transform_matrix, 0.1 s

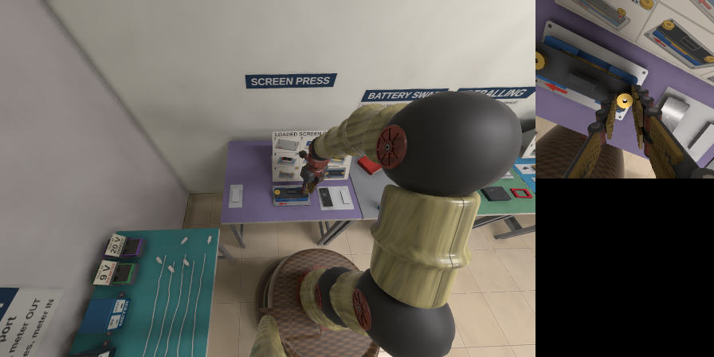R 436 -21 763, -1 0 -100, 44 -90 -1, 21. Camera 45 185 1507, 53 -4 -85, -8 -100 0
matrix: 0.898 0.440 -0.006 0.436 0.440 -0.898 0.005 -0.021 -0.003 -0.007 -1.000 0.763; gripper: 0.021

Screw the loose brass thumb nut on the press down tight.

matrix: 0.978 0.210 -0.008 0.436 0.210 -0.978 -0.003 -0.021 -0.008 0.001 -1.000 0.764; gripper: 0.013
